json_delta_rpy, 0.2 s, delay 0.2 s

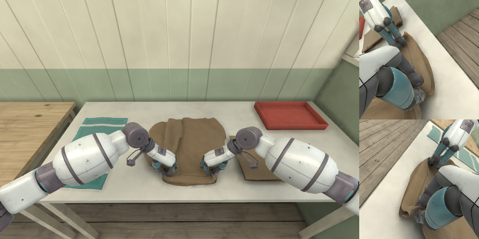R 550 -151 34, 0 0 -100, 4 100 0, 0, tips 17 53 151, 26 69 154, 6 71 155. L 549 72 40, 0 9 -100, 0 100 9, 0, tips 22 -54 151, 28 -74 155, 6 -70 152. Base. Head 0 42. Camera 145 0 729, 74 0 -67, 0 -100 0

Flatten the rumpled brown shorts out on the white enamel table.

{"left": {"position": {"x": -0.4, "y": -0.2, "z": 0.1}, "grip": 0.18, "thumb": {"thumb_x": -2.8, "thumb_y": 38.2, "thumb_z": 9.1}, "index": {"index_x": 0.5, "index_y": -28.0, "index_z": 6.0}, "middle": {"middle_x": 0.0, "middle_y": -17.1, "middle_z": 3.1}}}
